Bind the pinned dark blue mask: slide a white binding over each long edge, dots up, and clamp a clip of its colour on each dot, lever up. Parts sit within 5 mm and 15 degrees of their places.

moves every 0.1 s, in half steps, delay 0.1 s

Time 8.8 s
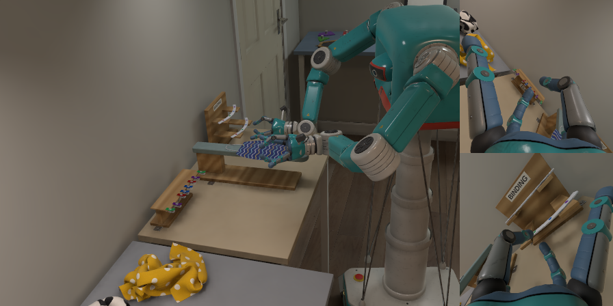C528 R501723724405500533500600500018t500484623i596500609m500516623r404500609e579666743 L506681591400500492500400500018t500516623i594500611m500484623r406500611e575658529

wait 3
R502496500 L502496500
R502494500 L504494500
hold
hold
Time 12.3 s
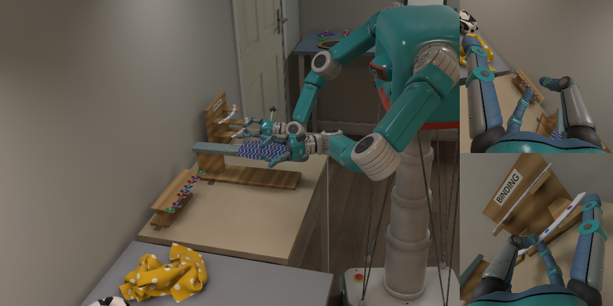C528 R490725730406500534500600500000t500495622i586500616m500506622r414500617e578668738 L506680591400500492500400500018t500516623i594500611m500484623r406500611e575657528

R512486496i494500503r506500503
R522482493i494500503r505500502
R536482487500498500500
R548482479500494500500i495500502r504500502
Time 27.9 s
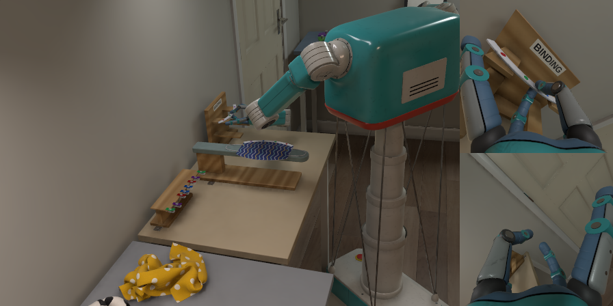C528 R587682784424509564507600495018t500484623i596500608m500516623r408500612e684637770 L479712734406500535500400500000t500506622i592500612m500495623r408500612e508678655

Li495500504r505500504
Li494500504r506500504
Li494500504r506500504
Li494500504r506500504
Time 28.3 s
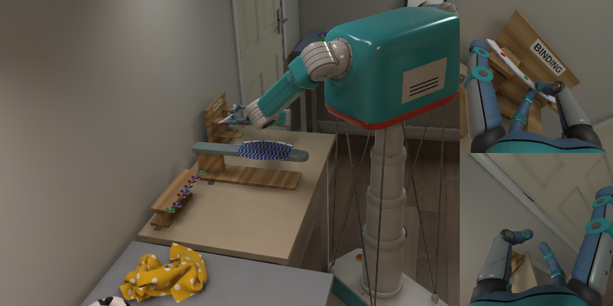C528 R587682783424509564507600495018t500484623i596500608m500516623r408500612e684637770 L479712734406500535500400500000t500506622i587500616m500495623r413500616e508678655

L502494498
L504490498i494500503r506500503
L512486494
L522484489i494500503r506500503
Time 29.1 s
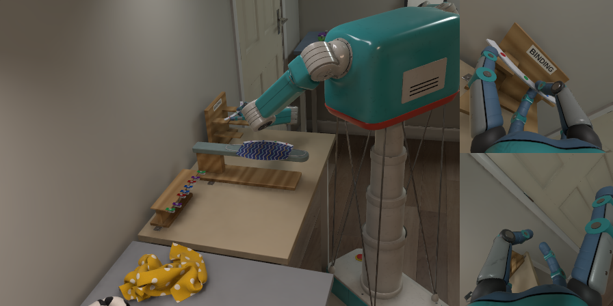C528 R587682784424509564507600495018t500484623i596500608m500516623r408500612e684637770 L488705728409500542500400500000t500506622i576500621m500495623r424500622e502676648

L500444426500542502500
L488440412500552502500
L486448400500558500500
L491462390500562500500
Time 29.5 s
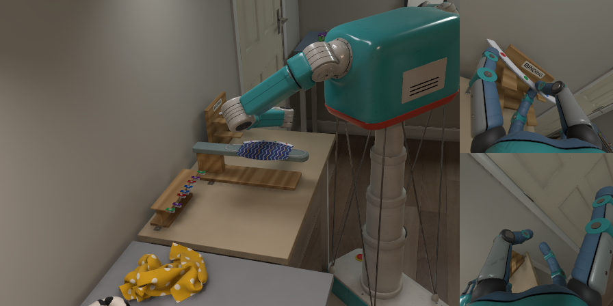C528 R587682783423509564507600495018t500484623i596500608m500516623r408500612e684637770 L487693710430500572500400500000t500506622i576500622m500495623r424500622e484659622

L497474382502562500500
L503484376502560500500
L507490372500556502500
L511494370500554502500e514404428
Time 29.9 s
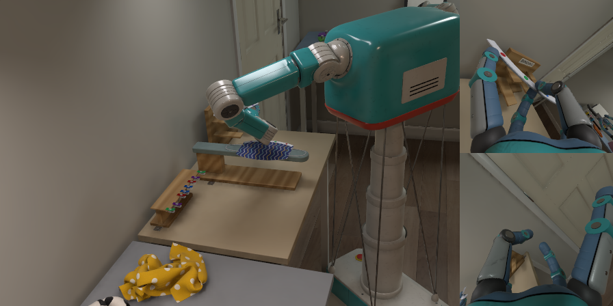C528 R587682783423509564507600495018t500484623i596500608m500516623r408500612e684637770 L488690683469500595500400500000t500506622i576500622m500495623r424500622e481633594

L515498368500552500500
L515500368502550500500
L515502368502548500500
L515504370500546500500
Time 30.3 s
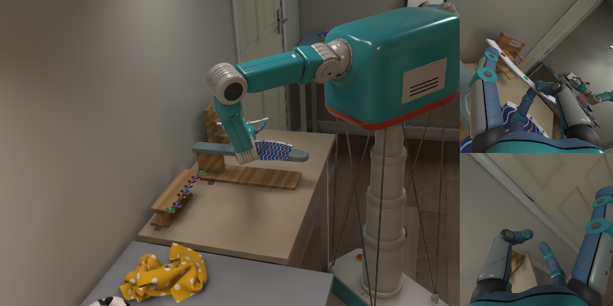C528 R587682783423509564507600495018t500484623i596500608m500516623r408500612e684637770 L492690655505500600500400500000t500506622i576500622m500495623r424500622e485620585

L515506374500542500500
L513514380502538500500
L510530398502532498500
L508546424500524498500
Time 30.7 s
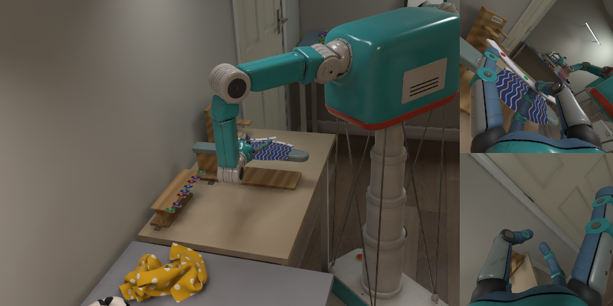C528 R587682783423509564507600495018t500484623i596500608m500516623r408500612e684637770 L495695629533500594500400500000t500506622i576500622m500495623r424500622e486623582

L507562456500516500500
L508572484e498580518
L508566506e502570516
L508550516e504552512
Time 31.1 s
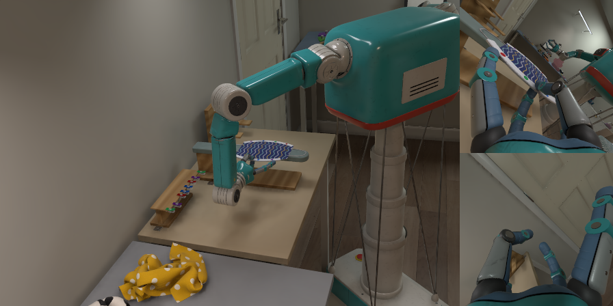C528 R587682783424509564507600495018t500484623i596500608m500516623r408500612e684637770 L497711624539500592500400500000t500506622i576500622m500495623r424500622e486638585

L508530516
L506512514500502500500
L504502508
hold
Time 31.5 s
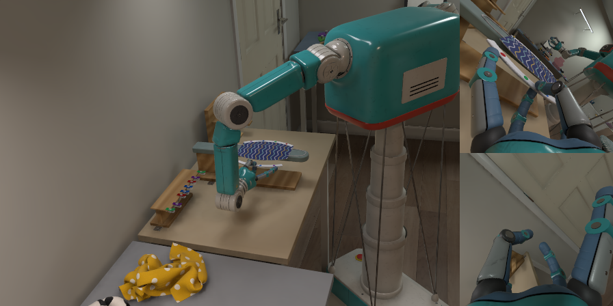C528 R587682783424509564507600495018t500484623i596500608m500516623r408500612e684637770 L498714626540500592499400500000t500506622i576500622m500495623r424500622e486643586

hold
hold
L500498500
L502498502500498502500
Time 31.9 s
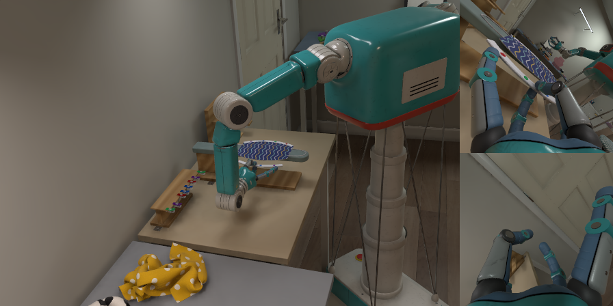C528 R587682783424509564507600495018t500484623i596500608m500516623r408500612e684637770 L498714626540500592499400500000t500506622i576500622m500495623r424500622e486642586

L504496504
L506496506
L506496508498500500500
L508494508498498500500
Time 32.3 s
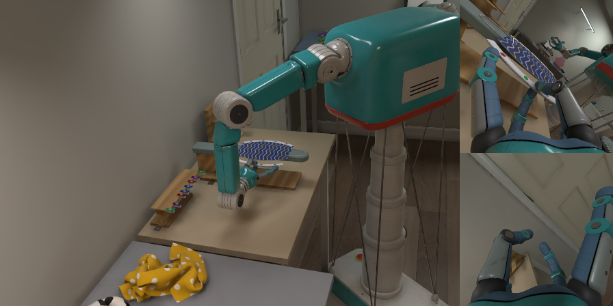C528 R587682783424509564507600495018t500484623i596500608m500516623r408500612e684637770 L499713628539501592500400501000t500506622i576500622m500495623r424500622e486641586

L508496506
L508496506
L508496508498500500500
L506496508
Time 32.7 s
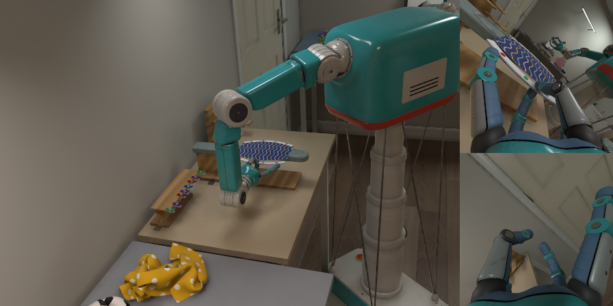C528 R587682783424509564507600495018t500484623i596500608m500516623r408500612e684637770 L501713630539502592500400502000t500506622i576500622m500495623r424500622e485640586

L506496508
L504496510
L504498510
L504498510
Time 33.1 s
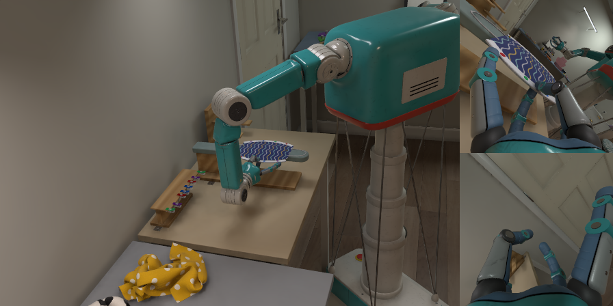C528 R587682783424509564507600495018t500484623i596500608m500516623r408500612e684637770 L501713632539502592500400502000t500506622i576500622m500495623r424500622e485639586

L504498510500498502500
L504498510500496502500
L506496510500496500500
L506496510500496500500
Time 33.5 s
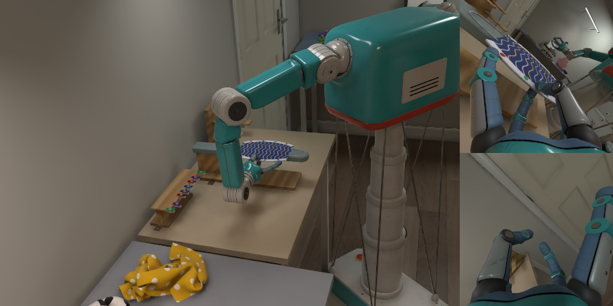C528 R587682783424509564507600495018t500484623i596500608m500516623r408500612e684637770 L502713634537502593501400502000t500506622i576500622m500495623r424500622e485639586

L506496508500494500500
L506496508
L504496504502498500500
L500498500500500500500
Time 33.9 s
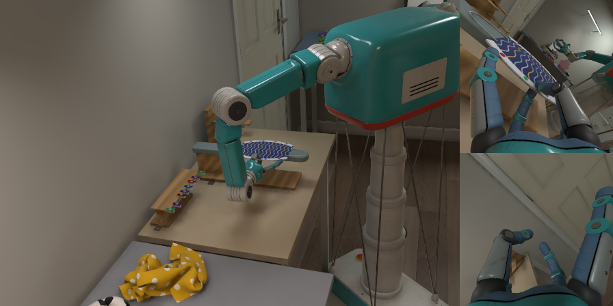C528 R587682783424509564507600495018t500484623i596500608m500516623r408500612e684637770 L503713635534502594501400502000t500506622i576500622m500495623r424500622e485639586

hold
hold
hold
hold
hold
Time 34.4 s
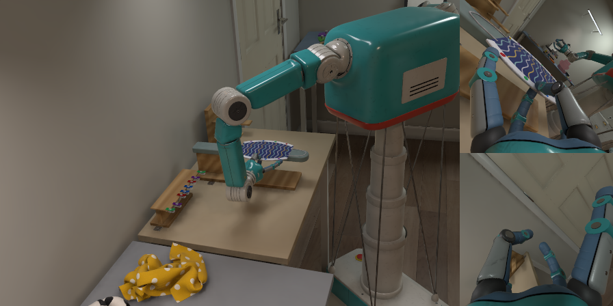C528 R587682783424509564507600495018t500484623i596500608m500516623r408500612e684637770 L502713635534503594501400503000t500506622i576500622m500495623r424500622e485639586

Lt500480485m500528477
L502496500502502500500t500491495m500513492
Lt500501500m500499500
Lt500502500m500499500
Lt500503500m500498500
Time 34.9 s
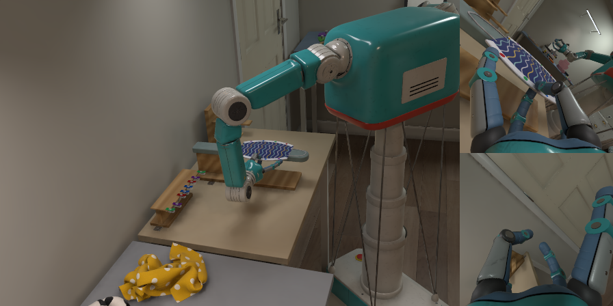C528 R587682783424509564507600495018t500484623i596500608m500516623r408500612e684637770 L503713635535502594501400502001t500507623i576500622m500492623r424500622e485639586

Lt500504499m500497499
Lt500510500i508500496m500490499r491500496
L500498500i511500494m500488499r488500494
Lt500506501i514500492m500492500r488500493
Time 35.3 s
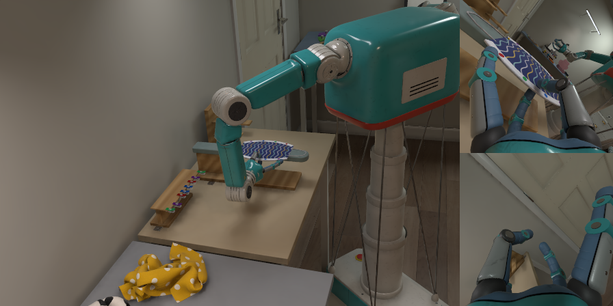C528 R587682783424509564507600495018t500484623i596500608m500516623r408500612e684637770 L503713635535502594501400502016t500515622i581500619m500486622r417500619e485639586

Li512500492m500496501r492500494
Lt500503501i510500492m500497501r494500495
L500498494r492500494
L498498490t500503500i504500496r493500495
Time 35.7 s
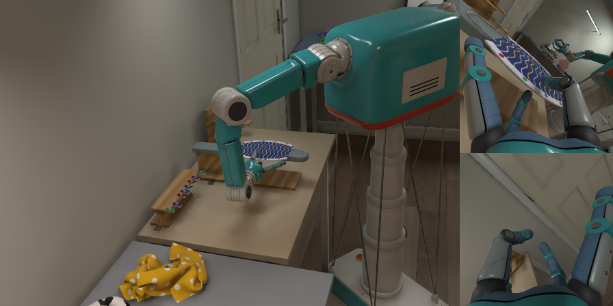C528 R587682783424509564507600495018t500484623i596500608m500516623r408500612e684637770 L503713635535502594501400502025t500519623i594500611m500480623r409500612e485639586

L494498480
L491498472t500497500i502500499m500503500r498500498
L485498464500494500500t500495498i501500500m500507497
L481498460498488500500t500499500m500502500
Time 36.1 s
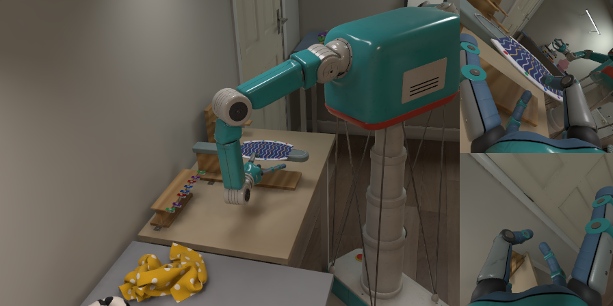C528 R587682783424509564507600495018t500484623i596500608m500516623r408500612e684637770 L500713628532502595501400502020t500517622i597500608m500483622r406500610e486639585

L475498457496478502500t500495498m500508497r499500499
L467498457496468502500t500488494i497500503m500517491r501500500
L459498461496456502500t500500501i499500500m500501500r498500498
L455500467494446504500t500495498i499500501m500507497r499500499
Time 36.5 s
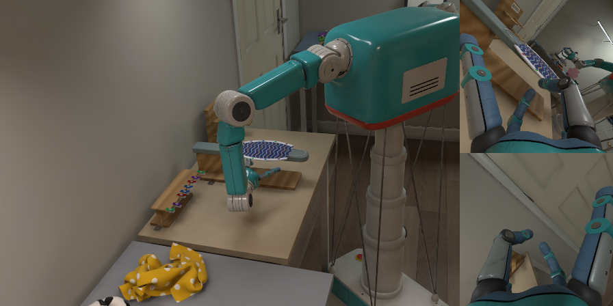C528 R587682783424509564507600495018t500484623i596500608m500516623r408500612e684637770 L492713620510506599501400505003t500510619i595500610m500493618r408500612e488639580

L453500475492442504500t500505503i501500499m500494504r496500496
L450502483492440504500t500504502m500493504r497500497
L450502491492440504500i501500499
L450504495492440504500
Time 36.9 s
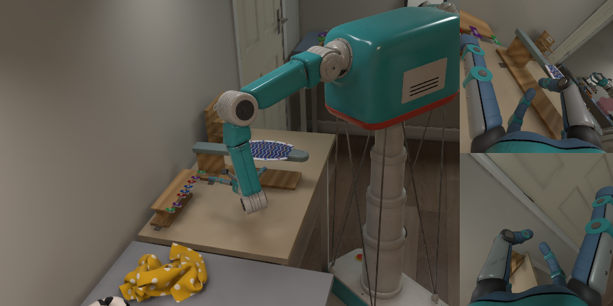C528 R587682783424509564507600495018t500484623i596500608m500516623r408500612e684637770 L480714616466511593500401512015t500515623i595500610m500486622r408500612e490637577

L448504501492440504500
L446506505492440504500e494506512
L444506513492442504500
L444508521492442504500
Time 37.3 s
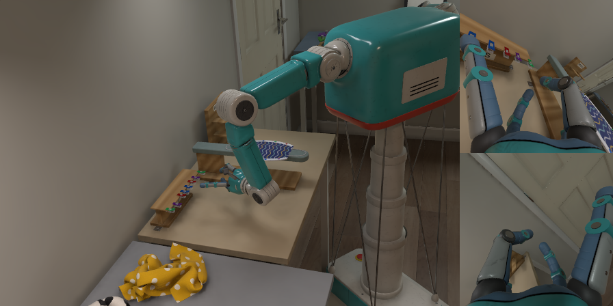C528 R587682783424509564507600495018t500484623i596500608m500516623r408500612e684637770 L467715617429515568496402517018t500516623i595500610m500484623r408500613e489637579

L447508525494446504500
L455508525494454504500
L465506521496466502500
L476502513498478502500
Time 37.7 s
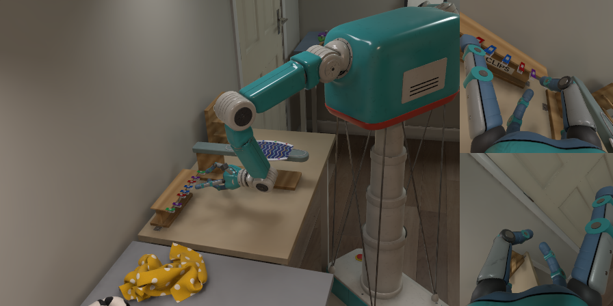C528 R587682783424509564507600495018t500484623i596500608m500516623r408500612e684637770 L457718622409515540492402520018t500516623i595500610m500484623r408500613e488642582

L490500506498488502500
hold
hold
L494504502
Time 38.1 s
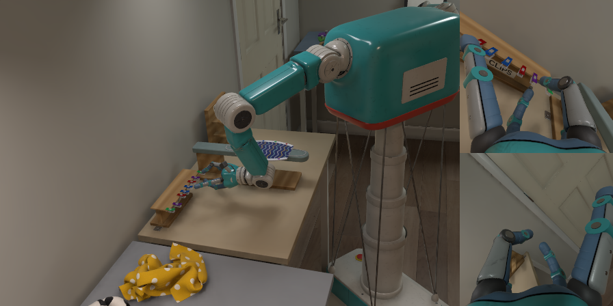C528 R587682783424509564507600495018t500484623i596500608m500516623r408500612e684637770 L456718623407515535492402520018t500516623i595500610m500484623r408500613e488643583

L486512504500500498500
L480512508
L478510507
L480504506
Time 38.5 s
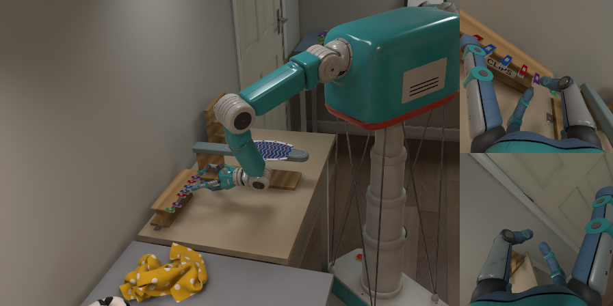C528 R587682783424509564507600495018t500484623i596500608m500516623r408500612e684637770 L452721624407516535491402520018t500516623i595500610m500484623r408500613e487645585

L486500504t500496500m500504500r495500496
L492498504t500495500m500505500
Lt500495500m500505500
Lt500495500m500506500
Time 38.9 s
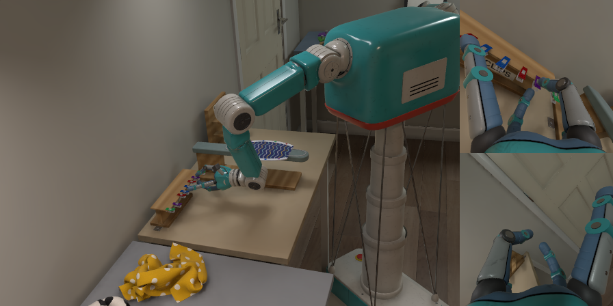C528 R587682783424509564507600495018t500484623i596500608m500516623r408500612e684637770 L449721625407516535491402520011t500512623i595500610m500488623r405500610e487645585

Lt500495500m500506500
Lt500501500m500506500
Lt500497498i501500499m500505497
Lt500494497i499500501m500508495r502500502
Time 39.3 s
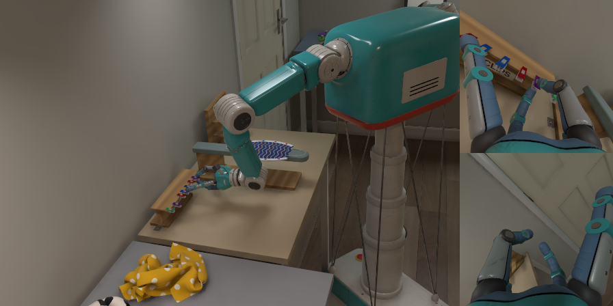C528 R587682783424509564507600495018t500484623i596500608m500516623r408500612e684637770 L450721625407516535491402520007t500512624i595500610m500491625r404500609e487645585

Lt500493496i497500503m500506495r504500504
Lt500490496i496500503m500511494r505500504
Lt500483490m500522485
L500498498t500476483i496500503m500533473r504500503
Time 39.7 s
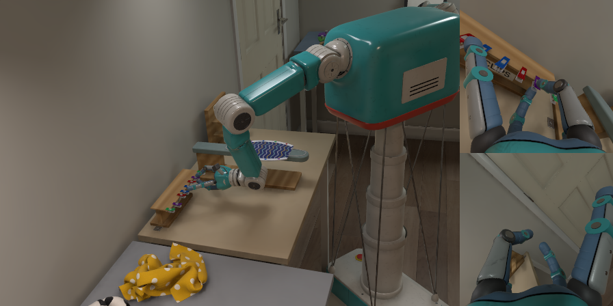C528 R587682783424509564507600495018t500484623i596500608m500516623r408500612e684637770 L449721625407515535491402520004t500509623i591500613m500491623r409500613e487645585

Lt500475481i495500504m500535469r505500504
Li494500504r506500504
Li494500504m500532472r506500504
Li497500502
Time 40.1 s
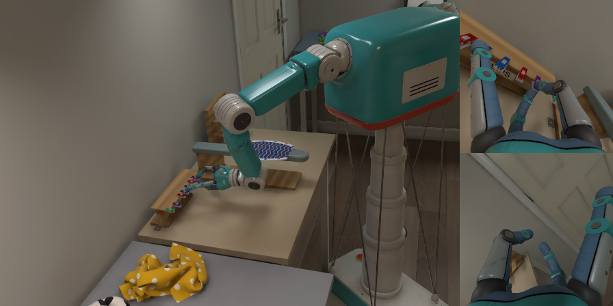C528 R587682783424509564507600495018t500484623i596500608m500516623r408500612e684637770 L449721625407516535491402520000t500507622i585500617m500494622r415500617e487645585

Li496500502r505500503
hold
hold
L506498498i496500502r503500501
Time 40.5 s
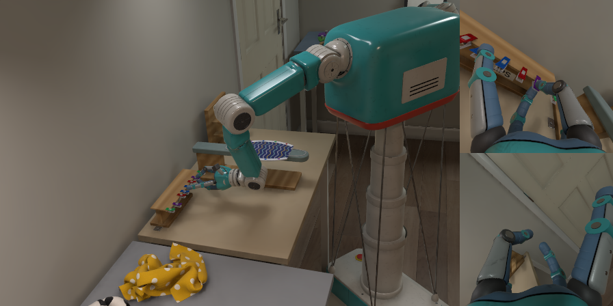C528 R587682783424509564507600495018t500484623i596500608m500516623r408500612e684637770 L449721625407516535491402520000t500507622i581500619m500494622r419500620e487645585

L510498496
L518498492i496500502r502500501
L526496491r503500501
L538496487502504500500
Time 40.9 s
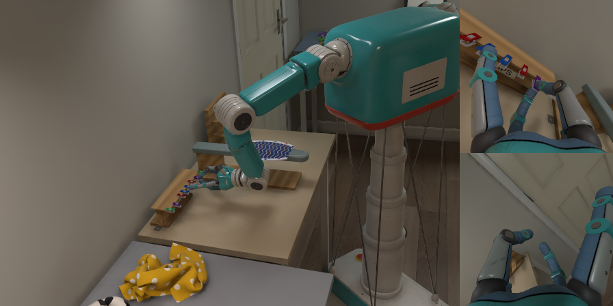C528 R587682783424509564507600495018t500484623i596500608m500516623r408500612e684637770 L453721624408516535491402520000t500507622i577500621m500494622r422500621e488645584

L548494481502510500500i498500501r503500501
L565490475502522500500
L577484472502534500500
L591482470504546500500
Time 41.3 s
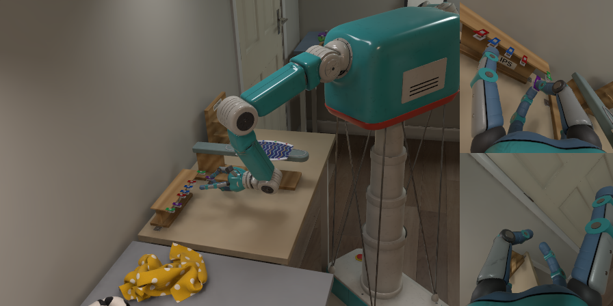C528 R587682783424509564507600495018t500484623i596500608m500516623r408500612e684637770 L467719619414515549494402520000t500507622i576500622m500494622r424500622e490644580

L599482472506554500500
L603480476506558498500e508494484
L602480482504558498500
L600482488506558500500
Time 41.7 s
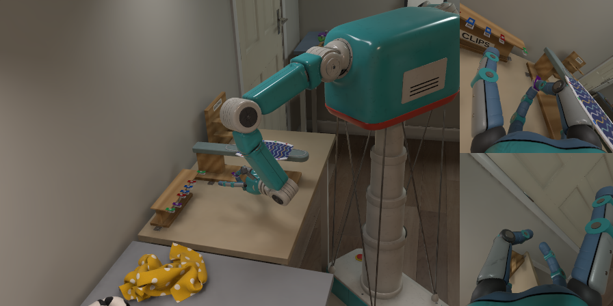C528 R587682783424509564507600495018t500484623i596500608m500516623r408500612e684637770 L492715614446513583502401517000t500507622i576500622m500494622r424500622e492642576

L600484492506558500500
L598486498506556500500
L592488504504554500500
L574492512504544500500
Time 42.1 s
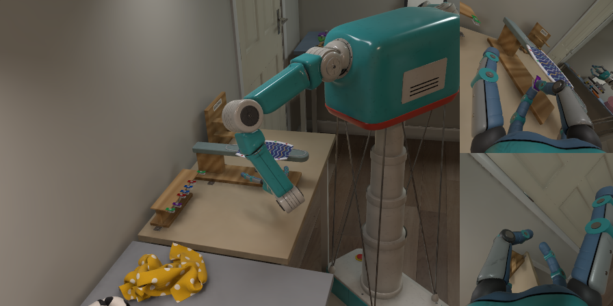C528 R587682783424509564507600495018t500484623i596500608m500516623r408500612e684637770 L514712615484510598508401511000t500507622i576500622m500494622r424500622e493642574

L552494517504534500500
L532496517502522498500
L516498512500512500500
L506498506500506500500
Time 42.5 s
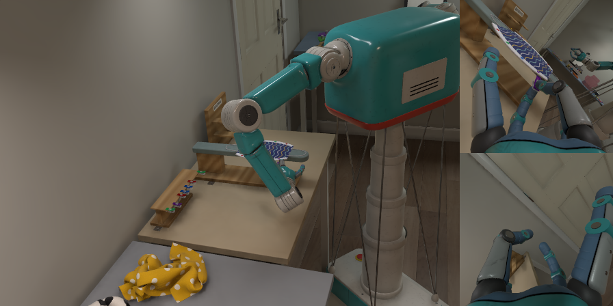C528 R587682783424509564507600495018t500484623i596500608m500516623r408500612e684637770 L520712618498509600509401509000t500507622i576500622m500494622r424500622e492642575

hold
hold
hold
hold
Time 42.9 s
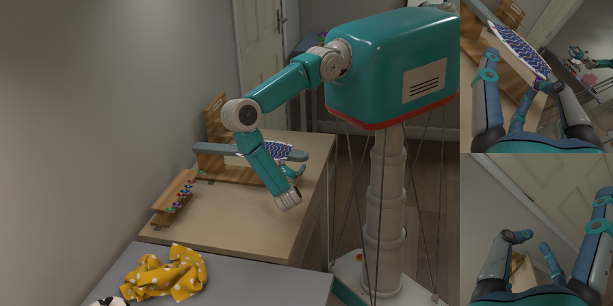C528 R587682783424509564507600495018t500484623i596500608m500516623r408500612e684637770 L520712618499509600508401509000t500507622i576500622m500494622r424500622e492642576

hold
L500500502
hold
L500498500
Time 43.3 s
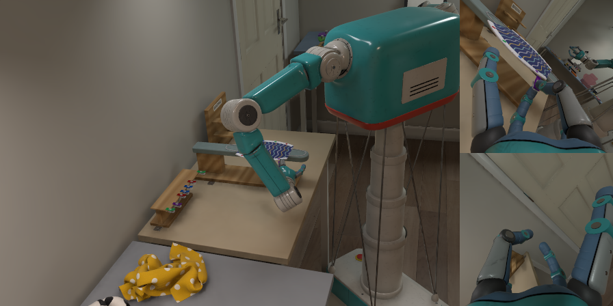C528 R587682783424509564507600495018t500484623i596500608m500516623r408500612e684637770 L520712618498509600508401509000t500507622i576500622m500494622r424500622e492642576

hold
hold
L500498500
L500498504
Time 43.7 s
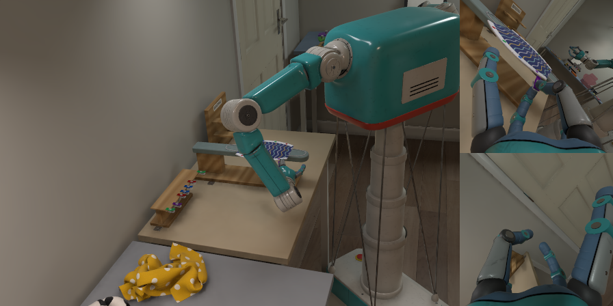C528 R587682783424509564507600495018t500484623i596500608m500516623r408500612e684637770 L520712618498509600508401509000t500507622i576500622m500494622r424500622e492642576

L500498508
L500498508
L500498508
L500498510
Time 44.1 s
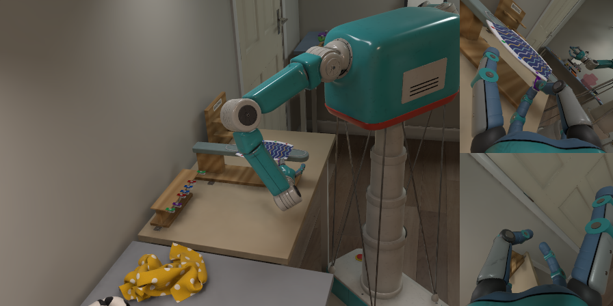C528 R587682783424509564507600495018t500484623i596500608m500516623r408500612e684637770 L520712620498509600508401509000t500507622i576500622m500494622r424500622e492642576

L500498510
L500500508
L500500508
L500498510e496506510
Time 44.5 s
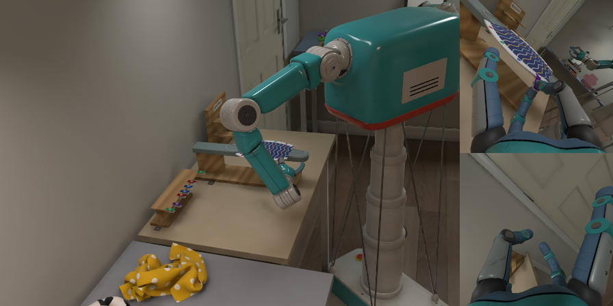C528 R587682783424509564507600495018t500484623i596500608m500516623r408500612e684637770 L520713622499509600508401509000t500507622i576500622m500494622r424500622e491642577

L500498510
L500498510
L500498508
L500496508
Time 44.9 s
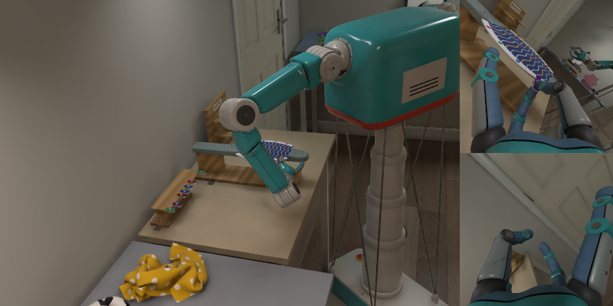C528 R587682783424509564507600495018t500484623i596500608m500516623r408500612e684637770 L520713625498509600508401509000t500507622i576500622m500494622r424500622e490642578

L500498508
L500498508
hold
hold
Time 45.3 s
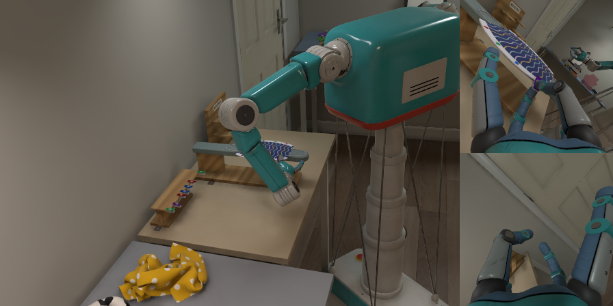C528 R587682783424509564507600495018t500484623i596500608m500516623r408500612e684637770 L520712626498509600508401509000t500507622i576500622m500494622r424500622e490642578

L500498500t500487492m500518489
L500498502t500499500m500501500
Lt500502500m500499500
Lt500502499m500499499
Lt500502498m500499498
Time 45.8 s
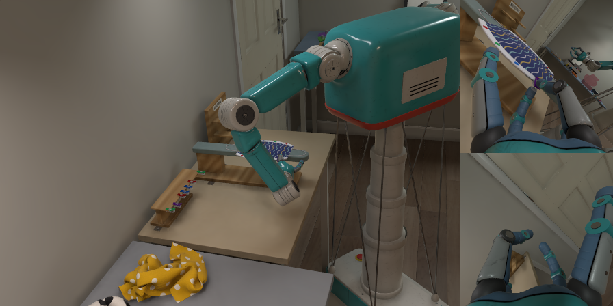C528 R587682783424509564507600495018t500484623i596500608m500516623r408500612e684637770 L519712627498509600508401509007t500511623i576500622m500490623r424500622e490642579

Lt500507499i506500497m500493499r494500497
Lt500511500i512500493m500488499r487500493
Lt500508501i513500492m500489500r486500492
Li511500493m500493501r487500491
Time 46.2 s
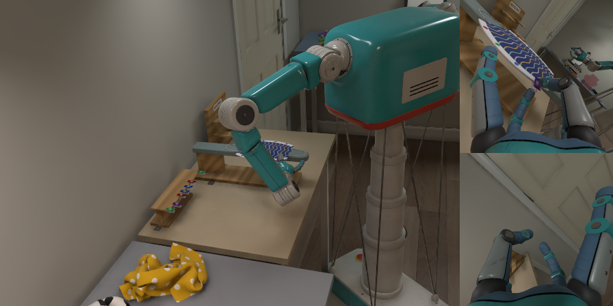C528 R587682783424509564507600495018t500484623i596500608m500516623r408500612e684637770 L519712627498509600508401509025t500520623i585500617m500482622r414500617e490642579

L500498496i510500493m500498501r491500493
L500498492i508500494r493500495
L502498486
L503498478r498500498
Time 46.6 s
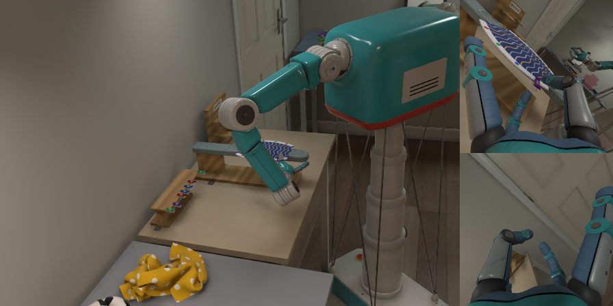C528 R587682783424509564507600495018t500484623i596500608m500516623r408500612e684637770 L519712625498509600508401509028t500521623i594500610m500479623r405500610e490642578

L497498470500498500500t500495500i501500498m500504500r499500499
L489498464500494500500t500493497i500500499m500509496r501500500
L473498459498484500500t500497500i501500499m500503500r499500499
L451500461498472502500t500494498i501500499m500508497r500500501
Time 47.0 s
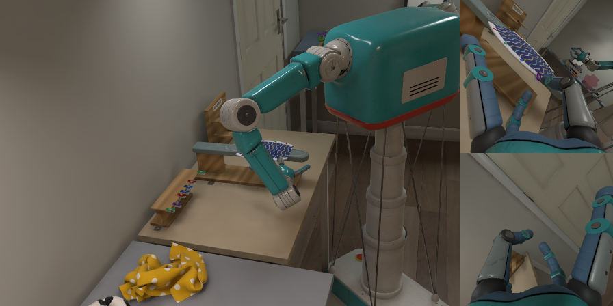C528 R587682783424509564507600495018t500484623i596500608m500516623r408500612e684637770 L517713619495509599508401509018t500516622i593500611m500484621r405500609e492642576

L429500464498460502500t500488494i500500499m500517491r502500502
L409502468496450500500t500499500i503500498m500502500r500500501
L397504474496444500500t500495497i501500499m500508496r502500502
L392506479496442502500t500508504i506500495m500489506r497500497
